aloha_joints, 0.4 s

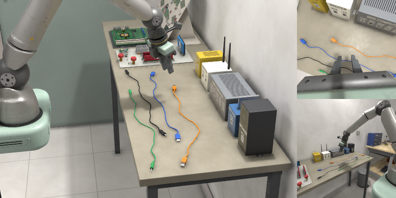R joints 9 26 23 105 -6 34 -9, 589 115 142, 28 16 -95, 42 -91 -3, 26. Torso joints 531. Base. Camera 269 -1555 893, 13 88 -46, 99 -15 -2
[0.158, 0.451, 0.401, 1.830, -0.111, 0.587, -0.163, 0.24, 0.531, 0.000, 0.000, 0.000]

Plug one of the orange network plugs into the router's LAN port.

[0.285, 0.677, 0.626, 1.715, -0.144, 0.544, -0.645, 0.24, 0.531, 0.000, 0.000, 0.000]
